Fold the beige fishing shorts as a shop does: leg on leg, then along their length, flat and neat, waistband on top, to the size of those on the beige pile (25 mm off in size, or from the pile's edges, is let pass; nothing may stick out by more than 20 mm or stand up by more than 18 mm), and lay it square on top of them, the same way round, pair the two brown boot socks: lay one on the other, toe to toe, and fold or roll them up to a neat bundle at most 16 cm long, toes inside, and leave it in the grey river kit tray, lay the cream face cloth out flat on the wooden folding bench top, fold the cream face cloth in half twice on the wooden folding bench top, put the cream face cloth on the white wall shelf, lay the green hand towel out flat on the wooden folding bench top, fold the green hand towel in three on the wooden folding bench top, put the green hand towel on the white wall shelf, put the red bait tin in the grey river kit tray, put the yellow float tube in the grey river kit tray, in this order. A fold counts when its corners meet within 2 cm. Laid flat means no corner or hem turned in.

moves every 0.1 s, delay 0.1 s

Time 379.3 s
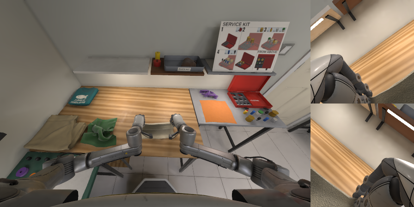C548 R532664355495594534486466593000t517544635i527558637m506555636r489551632e614622270 L477664354500594534501534406000t517458634i527446636m508447635r489448631e397627275 E500548

R499488520492500498500t507545473e498485532 L499488520492500500500t506456475
R499490520492500498500t507545473e497485532 L500491520492500500500t506456475
R499494519492500499500t507545473e495486528 L499494520492500500500t506456475
R500498519493500499500t507545473e494489524 L499498519493500500500t506456475
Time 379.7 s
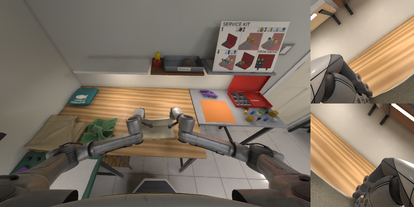C548 R532661362496597524486476596000t517544635i527558637m506555636r489551632e613617279 L477660361500597524501524403000t517458634i527446636m508447635r489448631e399624282 E500548

R499500520495500499500t507545473e492491521 L499501519495500500500t506456475
R499503520495500499500t507545473 L499504519495500500500t506456475
R499505519495500499500t507545473 L499505519495500500500t506456475
R499507515496500499500t507545473 L499506516496500500500t506456475
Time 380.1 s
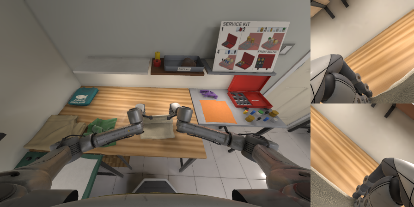C548 R532661370498599515485485598000t517544635i527558637m506555636r489551632e610613288 L476661369500599514501514401000t517458634i527446636m508447635r489448631e401620289 E500548

R499505510t507545473 L500505510498500500500t506456475
R500502504499500500500t507545473 L500502504t506456475
Rt507545473 Lt506456475
Rt507545473 Lt506456475
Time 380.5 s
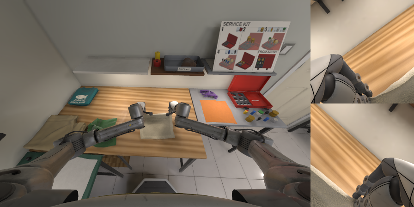C548 R532664375498599510485490598000t517544635i527558637m506555636r489551632e608612291 L476664374500599510501510401000t517458634i527446636m508447635r489448631e403619292 E500548

Rt507545473 Lt506456475
Rt507545473 Lt506456475
Rt507545473 Lt506456475
Rt507545473 Lt506456475
Rt507545473 Lt506456475
Rt507545473 Lt506456475
R500498496501500500500t507545473 L500499496t506456475
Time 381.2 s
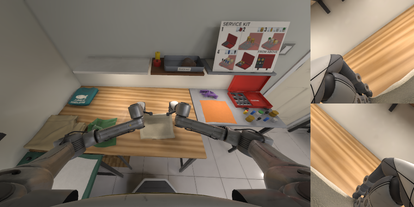C548 R532664375498599510485490598000t517544635i527558637m506555636r489551632e608612291 L476664374500599511501511401000t517458634i527446636m508447635r489448631e403619292 E500548

R500497493502500500500t507545473 L500498493502500500500t506456475
R500497489503500500500t507545473 L500496488503500500500t506456475
R500496485504500501500t507545473 L500495485504500500500t506456475
R501497483505500501500t507545473 L500497484505500500500t506456475e494504491
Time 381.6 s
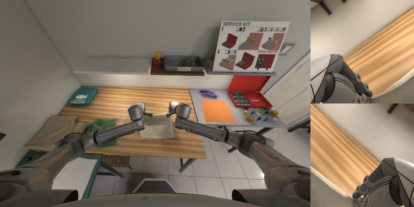C548 R532663372498599513485486598000t517544635i527558637m506555636r489551632e609614287 L476663371500599513501513401000t517458634i527446636m508447635r489448631e402621289 E500548

R501498483505500501500t507545473 L500498483505500500500t506456475
R500499484505500500500t507545473e505505487 L500499484505500500500t506456475
R500500484505500500500t507545473e504505487 L500500484505500500500t506456475
R500502484505500501500t507545473e504507484 L500502484505500500500t506456475
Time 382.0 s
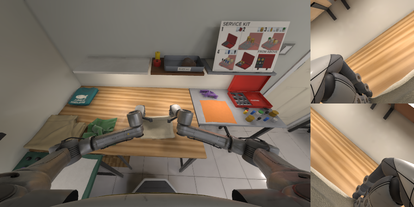C548 R532662367497598520486480597000t517544635i527558637m506555636r489551632e611616283 L476662365500598520501520402000t517458634i527446636m508447636r489448631e400622285 E500548

R500504482505500501500t507545473e503509482 L501503483506500500500t506456475
R501504483506500501500t507545473 L501504483506500500500t506456475
R501505484506500501500t507545473 L500506483506500500500t506456475
R501506485506500501500t507545473 L500506485506500500500t506456475
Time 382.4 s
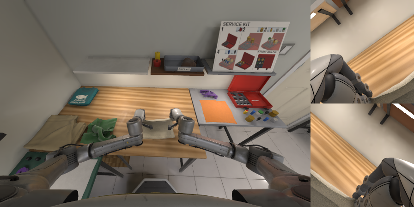C548 R532664360496596528486472595000t517544635i527558637m506555636r489551632e613620275 L477663359500596528500528404000t517458634i527446636m508447636r489448631e398626279 E500548

R500507485505500501500t506545473 L501507485505500500500t506456475
R500509486505500501500t506545473 L501508486505500500500t506456475
R501510487505500501500t506545473 L500510487505500500500t506456475
R501511487504500500500t506545473 L500511488504500500500t506456475e499504490
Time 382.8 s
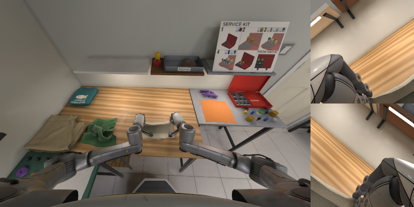C548 R532667355494593535486464592000t517544635i527558637m506555636r489551632e613624266 L477666353500593536500536407000t517458634i527446636m508446636r489448631e398629272 E500548

R500511488504500500500t506545473 L501511488504500500500t506456475e500503491
R500511488504500501500t506545473 L500511488504500500500t506456475e500504489
R500511488505500501500t506545473 L500511488504500500500t506456475e500505489
R500509490504500501500t506545473 L500509490504500500500t506456475
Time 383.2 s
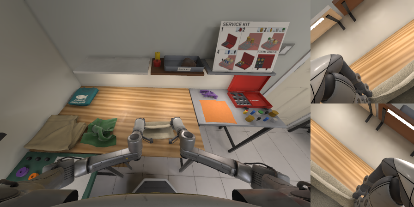C548 R533671350494591541487459590000t517544635i527558637m506555636r489551632e613627259 L477671349500591541500541409000t517458634i527446636m508446636r489448631e398631267 E500548

R500507493503500501500t506545473e500502493 L499507492503500500500t506456475
R500503496t506545473 L499503496t506456475
Rt506545473 Lt506456475
R500500499t506545473 L500500499t506456475
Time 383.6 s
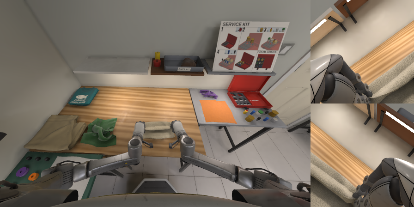C548 R533674347493589545487455588000t517544635i527558637m506555636r489551632e612628255 L477674346500589545500545411000t517458634i527446636m508446636r489448631e397632264 E500548

Rt506545473 Lt506456475
Rt506545473 Lt506456475
R499499496501500500500t506545473 L499499497501500500500t506456475
R499499493502500500500t506545473 L499499494502500500500t506456475
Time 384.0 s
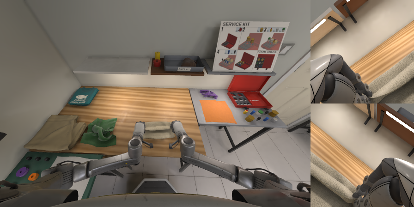C548 R533674347493589545487455588000t517544635i527558637m506555636r489551632e612628255 L477674346500589545500545411000t517458634i527446636m508446636r489448631e398632264 E500548

R499499492502500500500t506545473 L499500491503500500500t506456475
R499499492502500500500t506545473 L499500491503500500500t506456475
R499500494502500500500t506545473 L499500494t506456475
R500500497t506545473 Lt506456475
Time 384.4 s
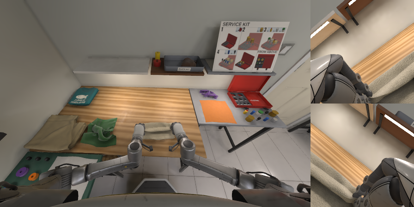C548 R532674344493588547487452587000t517544635i527558637m506555636r489551632e612629252 L477674343500588548500548412000t517458634i527446636m508446636r489448631e397632261 E500548

Rt506545473 Lt506456475
Rt506545473 Lt506456475
Rt506545474 L500499499t506456475
Rt504535481i494479490m500491494r500505500 Lt504466483i494518491m498508495r500495501
R500498498t500508495i498501499m501508499r500515501 L500498498t500491495i498498498m499491499r500484501
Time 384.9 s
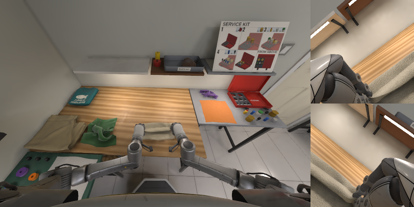C548 R532675344493587548487452587000t517544635i527558637m506555636r489551632e612629251 L477674343500588548500548412000t517458634i527446636m508446636r489448631e397632261 E500548

Rt497483500i499516499m500519499r500525500 Lt497514500i499481500m499479501r500475500
R500498498t496477500i500519500r500519500 L499498498t497521500i499479499m500483500r500479500
Rt496475501i499519498m500518500r500510499 L499498498t496525501i499478499m500482500r500488499
R499497498t498489500i500508499m500508500r500506499 L500497498t498511500i499490499m500492499r500495499
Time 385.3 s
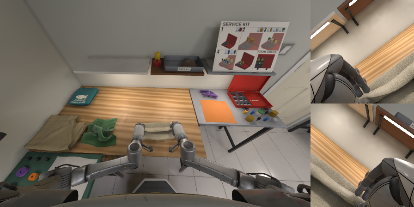C548 R532674344493587548487452587023t516533634i525572636m506571635r489573632e612629251 L477674342500588548500548412022t516467634i525430636m506429636r489425632e397632260 E500548

Rt500498500i500501499 Lt500502500i500498500
R500498498r500503500 L500498498r500499500
R500498498
L499498498
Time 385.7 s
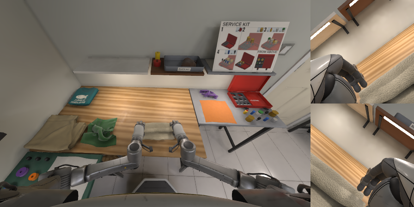C548 R532673343493587548487452587041t514522634i525579635m506579635r489579631e612629251 L477673342500588548500548412041t514478634i525421635m506421635r489421631e397632260 E500548

R499498499 L500498498
R499497498 L500498498
hold
R500499499
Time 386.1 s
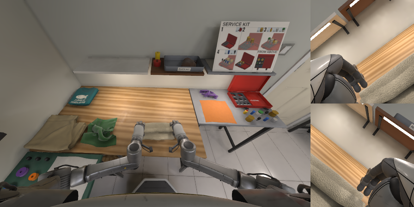C548 R532673343493587548487452587041t514523634i525579635m506579635r489579631e613629250 L477673341500588548500548412040t514478634i525421635m506421635r489421631e396632260 E500548

hold
hold
R499499500499501500500t500499500i500501500m500501500r500501500 L500498500499500500500t500502500i500498500m500498500r500498500
R498498501497501500500t500498500i500502500m500502500r500502500 L501498502498500500500
R497497503496502500500 L503498503496500500500
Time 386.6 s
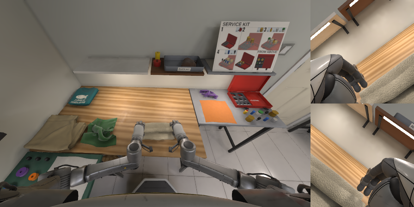C548 R532673343493588546488453588042t514522634i525580635m506580635r489580631e612629251 L477672342500588547500547412043t514479634i525420635m506420635r489419631e397632261 E500548

R497498504495502499500 L504498504495500500500
R497498504495502499500r500501500 L503497504494500500500
R497498503495503499500 L502497504494500500500e502498511
R497498502494503499500 L502498502494500500500e502497510
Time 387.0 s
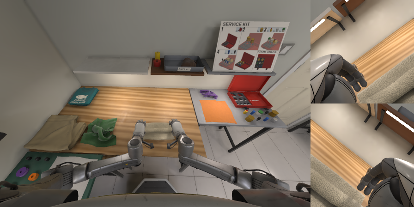C548 R531672345495591541490459591044t514521634i525581635m506581635r489582631e611630254 L478672343500592540500540408044t514479634i525419635m506419635r489419631e398632262 E500548

R498498501494502499500 L502499501495500500500
R499499500495501499500 L501499501495500500500
R499501499496501500500 L500501500496500500500
R499503500496501500500 L500503499496500500500
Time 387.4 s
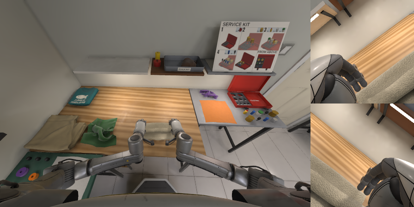C548 R530673345497594533492467594044t514521634i525581635m506581635r489582631e609630257 L479672344500594533500533406044t514479634i525419635m506419635r489419631e399632266 E500548

R500506500497500499500 L500506499497500500500
R500508500497500499500 L500508499497500500500
R500509499497500500500e500499506 L500509499497500500500
R500508499497500500500 L500508499497500500500
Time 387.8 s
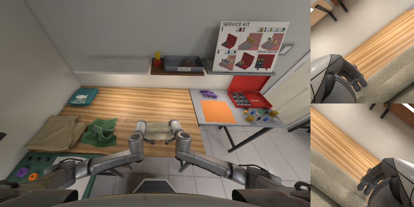C548 R530676345498596528493471596044t514521634i525581635m506581635r489582631e608630259 L479676344500596528500528404044t514479634i525419635m506419635r489419631e399632266 E500548

R500507498t500499500 L500506499498500500500
R500507499499500500500
Rt499496500 L499505500t499503500
Rt499494501 Lt499504501
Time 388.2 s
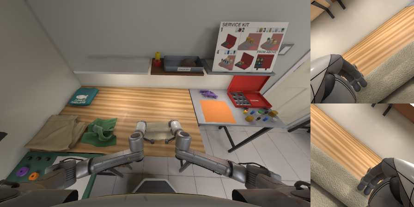C548 R530677345498597526492474596041t514524633i525581635m506581635r489582631e608629261 L479677344500597526500526403041t514477633i525419635m506419635r489419631e400632268 E500548

Rt499493501 L500504500500499500500t499505501
hold
Rt499492501 Lt499506501
Rt499492502
R500506498t498491502 L499504499t499507501
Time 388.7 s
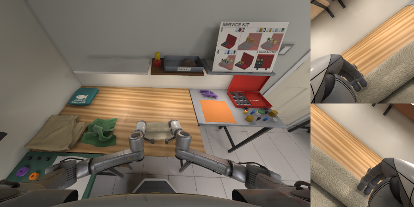C548 R530677346498597525492475596042t514523633i525581635m506581635r489582631e608629262 L479677344500597525500525403042t514477633i525419635m506419635r489419631e400632268 E500548

R500506497 L499504497
R499506495t498490501 L499504495t499508501
R499506493t498488501 L499504493t498509501
R499506492 L499504492t498511502e497499497
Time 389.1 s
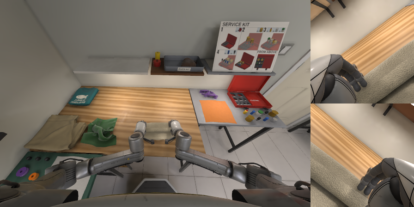C548 R530676344498597525492475596040t514525634i525581635m506581635r489582631e608629261 L479677343500597525501525403040t514475633i525419635m506419635r489419631e400632267 E500548

R499505491t497485501 L499504492t498512502e497499497
R500505491t497484501 L499504492t498514502
R500506491t497483501 L499504491t497515501
R500506492t497482501 L498504492t497516501
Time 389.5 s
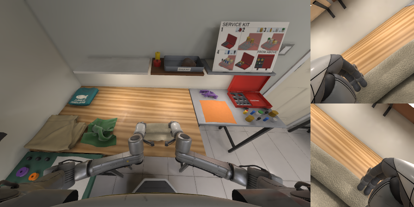C548 R530677342498597526492474596040t514525634i525581635m506581635r489582631e608630259 L479677340500597526501526403039t514475634i525419635m506419635r489419631e399632265 E500548

R500506492t497481501 L498505492t497517501
R500506491t497481501 L499505492
R500506491t497480501 L499505492t497517500
R500506492t497479501 L499505492t497517500
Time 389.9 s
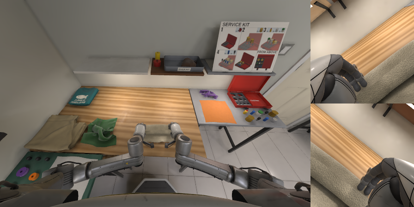C548 R530677339498597526492474596041t514524634i525581635m506581635r489582631e608630257 L478677338500597526501526403041t514477634i525419635m506419635r489419631e398632264 E500548

R500506494 L499505494t497518500
Rt497479500 L499505496
Rt497479500
hold
R501507497t497480500
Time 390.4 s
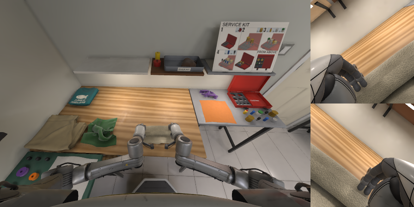C548 R529676338498597526492474596044t514521634i525581635m506581635r489582631e609631256 L478677336500597525501525403044t514480634i525419635m506419635r489419631e398633262 E500548

Rt496478500i500503500m500503500r500502500 Lt497518500i500497500m500497500r500497500
R501505497499500500500t496473499i500506500m500506500r500506500 L499504498500500500500t496522499i500494500m500494500r500494500
R501503498t495469497i500509500m500509500r500509500 L499502498499501500500t496527498i500491500m500491500r500491500
R501501498498501499500t495470496i500507500m500507500 L499499498497501500500t496526497i500492500m500493500r500492500
R501500498497501499500t496475496r500504500 L499498498497501500500t497521497
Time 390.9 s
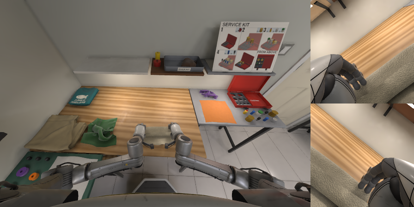C548 R529676338497597524492476597060t512511635i525587635m506587635r489587631e609630256 L478676336500597524500524403059t512488634i525413635m506413635r488413631e398632263 E500548

R500499498497500500500t499504501i500493500m500495500r500499500 L499497499497501500500t498507499i500503500m500501500r500499500
R500497498497500500500t502535500i499483498m500490498r500495500 L499496499496501500500t501473502i499515499m500507499r500504500
R500497498496500499500t501505501i500502500m500502500r500501500 L500496497496500500500t501494502i500499500m500499500r501500500
R499498497495500499500t499496499e501497509 L500498496496500500500t501496500r500499500
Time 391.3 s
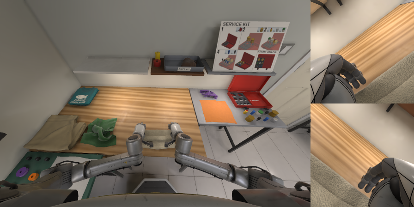C548 R530675337498598518493481598062t511505635i525582635m506585635r489589631e609630257 L478675335500598518499518402071t510500633i525415635m506412635r488409631e397632264 E500548

R498499495495500500500t498490499 L499500495495500500500t500503499
R499501494495500500500t500503500 L498501495495500500500
R499502495496500500500t501506500i500501500 L499501496496500500500t501494500
R499502498497500499500i500499500m500499500 L500502497497500500500t501485500i499509500m500505500r500502500e499498505
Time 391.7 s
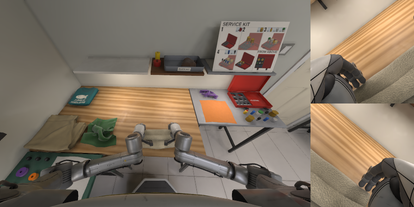C548 R529675335499599511493489599071t511504634i525590635m506591635r489592631e609629260 L478675333501599511499511401069t511494634i525409635m507409635r489409631e397631264 E500548

R499503499t501519499i499489499m500494499r500496500 L500504499t502471497i499517498m500509499r500506500
R500505499t502532496i499480498m500489499r500493500 L500505500t500501500i500498500m500499500r500499500
R500505499t502530495i499482497m500489498r500491500 L500504499
R500504499t500514497i500489498m500490499r500490500 L500503499m500494501r500496500
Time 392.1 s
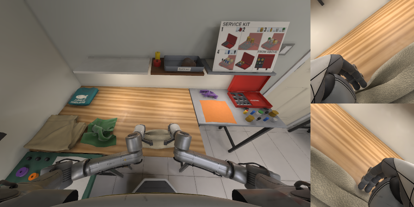C548 R529677334500600508493492599034t515530632i524576634m506583634r489587631e608630260 L478677333500600508499508400049t514479634i524416635m507413635r489410631e397631265 E500548

Rt498500500i500495500m500492500r500490500 L500502499
Rt498493502i500499501r500489500
Rt498493502i500500501m500496501r500491500 Lt499503500
Rt498494502i500500501r500493500
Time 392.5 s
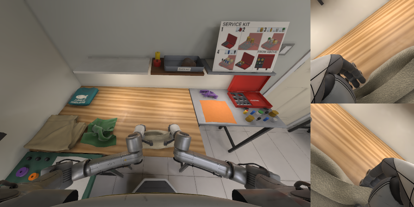C548 R529678335500600509493491599021t516535631i524569634m506575634r489575631e608630260 L478677333500600508499508400062t512488634i525409635m507409635r489408631e397631265 E500548

Rr500496500 Lt499504500
Rt499496501m500498500r500497500
Ri501500501r500497500
hold
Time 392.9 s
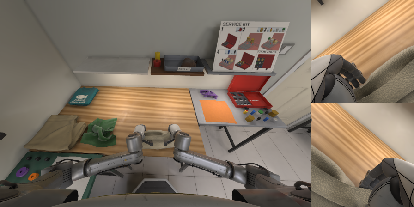C548 R529677335499600509493491599025t515530633i524569634m506573635r489568631e608630260 L478677333500600508499508400064t512489634i525409635m507409635r489408631e397631265 E500548

Rr500499500 Lt500499500i500502500m500502500r500502500
R500501498t499497501i500502500m500500501r500503500 L500501498t501495500i500506500m500506500r500506500
R501501496501500500500t499496501i500505500m500503500r500508500 L500501496501500500500t501491500i500509500m500509500r500509500
R501501495i500507500m500504500r500510500 L500500496t502488500i500511500m500510500r500510500
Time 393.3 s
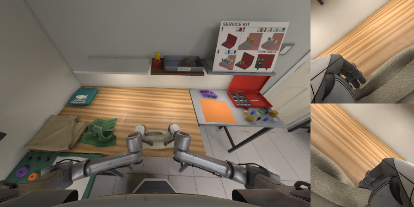C548 R529677334499600509493491599026t515529633i525570635m506573635r489568631e608630260 L478677333500600508499508400058t512487634i525413635m507413635r489412631e397631265 E500548

R500501495t499496501 L500500496502500500500t502489500i500505500m500505500r500505500
R500501496501500500500t499495501i500504500m500502500 L500501496t500497500i500505500m500505500r500505500
R500501496t499495501i500503500 Lt500498500i500504500m500504500r500504500
R501502496501500500500t499495501i500501500 L500501496501500500500t500498500
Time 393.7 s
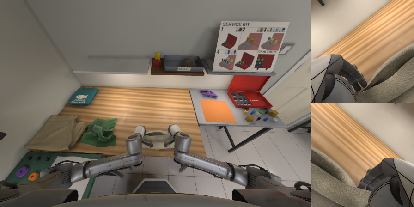C548 R529677333499600510493490599032t515528634i525576635m506577635r489576631e608630259 L478677332500600510499510400041t514478634i525420635m507420636r489419631e397632264 E500548

R501502496501500500500t499494501i500499500 L500501495502500500500t500501500i500501500m500501500r500503500
R500502495502500500500m500499500 L500500495t501483497i499510498m500506498r500505500
R500502495t499493501 L500500495502500500500t503469491i498518495m500511497r500506500
R500502495502500501500t499492501 L500501496t503467488i498519494m500512496
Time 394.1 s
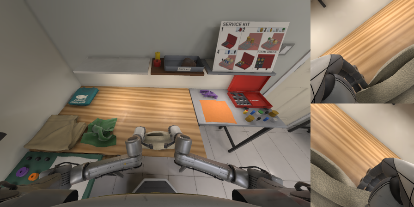C548 R529677332499599512493488599033t515528634i525576635m506577635r489577631e608630257 L478677330500599511499511401033t515473633i525425635m507423635r489425631e397632262 E500548

R501502495 L500500497502500500500t501483494i499511497m500508498r500506500
Rt499491501 Lt499495499i500508499m500504500r500505500
L499500498t498502501i500505499m500503500
Lt498503502i500505499m500503500r500504500
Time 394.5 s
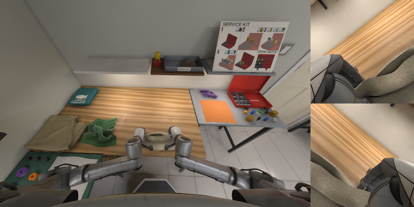C548 R529677331498599513493487599033t515527634i525576635m506576635r489577631e609630255 L478677329500599514499514401010t518457630i524432634m507430634r489432632e397632261 E500548

Rt498491501 Lt498504502i500503500
Lt498506502i501501500m500501500r500503500
hold
Lt499504501m500501500r500502500
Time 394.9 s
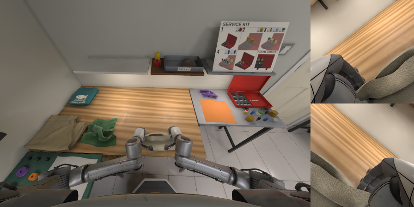C548 R529677331498599513493487599034t515526634i525576635m506576635r489577631e609630255 L478677329501599514499514401014t517463632i524433635m507431635r489435632e396632261 E500548

Rt498491501 Lt499503501
hold
Rt498486501i500504500m500504500r500504500 L500500499t499502501i500499501m500499501r500499500
R500501499t497482500i500508500m500507500r500508500 L500499499t499507501i500493501m500494501r500492500
R500500499t497481500m500507500 L500497499t498513501i500487501m500488501r500486500
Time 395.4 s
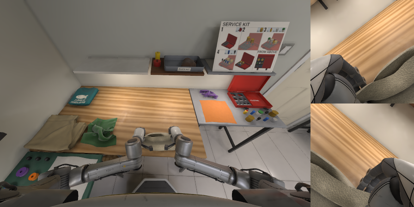C548 R529677331498599513493487599036t514525634i525577635m506577635r489577631e609630255 L478677329500599514499514401019t516467633i525432635m507431635r489436632e396632261 E500548

R500499498t497484500 L500497500t498514500i500486500m500487500r500482499
R500499498 L500497500t498512500m500491500r500488499
R500498499t499497500r500499500 L500497499t499508500r500493500
R500497499t501517499i500494500m500496500r500496500 L500496499t499505500
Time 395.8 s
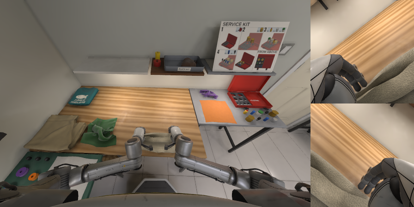C548 R529676331498599513493487599059t512509634i525584635m506584635r489584631e609630255 L477677329500599514499514401047t513481634i525418636m507418636r489418631e396632261 E500548

R500497499t503535494i499485498m500492498r500495500 L500496499t500501500
R500497499t500500499i500501500m500501500r500501500 L500496499t500498500
R500497500t498491501e502497504 L500497499
R500497500t498493502i501505501m500502501 L500497499t500498500
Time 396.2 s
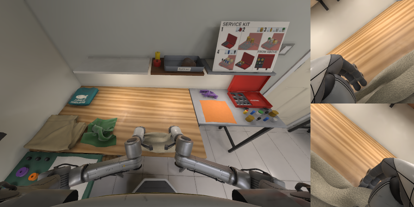C548 R529675331498599513493487599030t516531632i524574634m506579634r489581631e609630255 L477675329500599514499514401051t513484634i525417635m507417636r489416632e396632261 E500548

Rt500499500i500503500m500501500
Rm500501500
Rt500497500
hold
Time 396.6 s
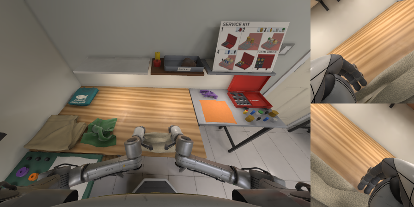C548 R529675331498599513493487599047t514520634i525583635m507583635r489584631e609630256 L477675329500599514499514401050t513483634i525417635m507417636r489416632e396632261 E500548

R500497499 L500498499
R500493499500499500500 L500493499499501500500
R500487499499499499500 L499487500498502500500e496495510
R501482499498499499500 L498483501498502500500e494493512
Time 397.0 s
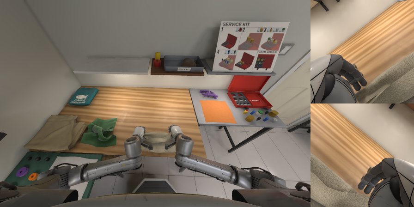C548 R529673331498599513492487599050t513518634i525584635m507584635r489584631e610629256 L477673329501599513498513401050t513483634i525417635m507417636r489416632e396632261 E500548

R502481500497498500500 L497481501498503500500
R504482500497496500500 L495481501497505501500
R506483500497494499500 L493482502497507501500
R508483500497492499500 L491483503497509501500
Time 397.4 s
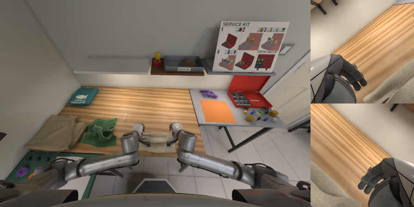C548 R531666331499600509488491599050t513518634i525584635m507584635r489584631e612627260 L476665330501600509492509401050t513483634i525417635m507417636r489416632e393629266 E500548

R512484501497492499500 L489485504497510500500
R515485501497492499500 L486486504497510500500
R518487500496492500500e526473509 L483487505496509501500
R520488500496491500500 L481487506496509501500
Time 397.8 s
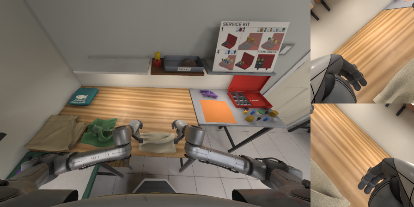C548 R536659331499600505476495597050t513518634i525584635m507584635r489584631e620620263 L471659331501600504478504403050t513483634i525417635m507417636r489416632e385621270 E500548

R521490501497492499500 L482489506497509500500e475473508
R517492501498494499500 L484492505498507500500e480477506
R511495499 L489496502499504500500e488485503
R505497499499499500500
